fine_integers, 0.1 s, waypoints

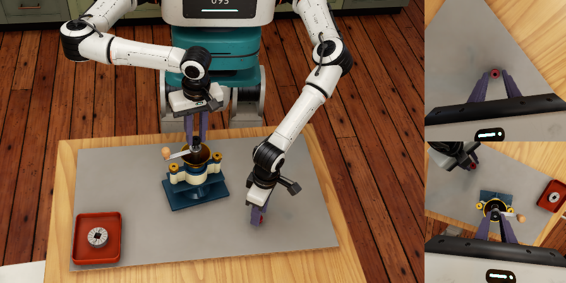R 445 -71 247, 0 0 -100, 31 -95 0, 25. L 561 108 45, 0 0 -100, 87 -49 0, 41. Base. Camera 1342 -95 1254, -66 5 -75, 4 100 3
44537,-7067,24671,-31004,-4876,-17,2513,56139,10752,4538,-27110,-15815,11,4051,0,0,0

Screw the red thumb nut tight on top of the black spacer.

44524,-7067,23190,-31000,-4871,-18,0,56123,10713,2814,-27122,-15818,-9,51,24,3,12
